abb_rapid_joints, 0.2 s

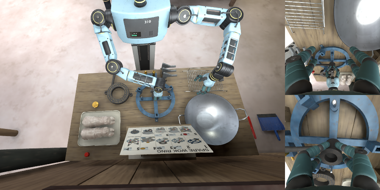R joints 57 -5 -87 67 59 -86 70, 403 89 852, -4 -4 -100, 100 5 -4, 11, tips 20 -14 126, 19 14 128, -19 28 131, -19 -32 132. L joints 34 87 -45 108 -82 74 17, 400 377 979, 0 -26 -96, 100 1 0, 83, tips 19 50 131, 19 -50 131, -19 -50 131, -19 50 131. Torso joints 781. Base. Camera 765 21 1831, -35 -4 -93, 3 100 -5
T_ROB_R: MoveAbsJ [57.4,-5.2,-86.7,66.7,59.0,-85.9,69.7], vmax, fine, tool0;
T_ROB_R: g_MoveTo 11.4;
T_ROB_R: Set_thumb [20.1,-13.9,126.3];
T_ROB_R: Set_index [18.6,13.6,127.6];
T_ROB_R: Set_middle [-18.6,28.1,131.1];
T_ROB_R: Set_ring [-18.6,-32.3,131.7];
T_ROB_L: MoveAbsJ [33.7,86.9,-45.4,107.7,-81.5,74.5,17.3], vmax, fine, tool0;
T_ROB_L: g_MoveTo 83.3;
T_ROB_L: Set_thumb [18.6,49.9,131.3];
T_ROB_L: Set_index [18.6,-49.6,131.1];
T_ROB_L: Set_middle [-18.6,-49.6,131.1];
T_ROB_L: Set_ring [-18.6,49.6,131.1];
Set_torso [781.2];
Set_base [0.0,0.0,0.0];

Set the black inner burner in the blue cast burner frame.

T_ROB_R: MoveAbsJ [57.6,-7.7,-86.6,62.2,60.0,-87.1,68.4], vmax, fine, tool0;
T_ROB_R: g_MoveTo 0.0;
T_ROB_R: Set_thumb [18.1,2.1,118.4];
T_ROB_R: Set_index [18.6,-17.3,107.6];
T_ROB_R: Set_middle [-18.6,-19.9,103.1];
T_ROB_R: Set_ring [-18.6,19.7,101.7];
T_ROB_L: MoveAbsJ [33.7,87.0,-45.5,107.7,-81.5,74.4,17.3], vmax, fine, tool0;
T_ROB_L: g_MoveTo 83.5;
T_ROB_L: Set_thumb [18.6,50.0,130.6];
T_ROB_L: Set_index [18.6,-49.7,131.1];
T_ROB_L: Set_middle [-18.6,-49.7,131.1];
T_ROB_L: Set_ring [-18.6,49.7,131.1];
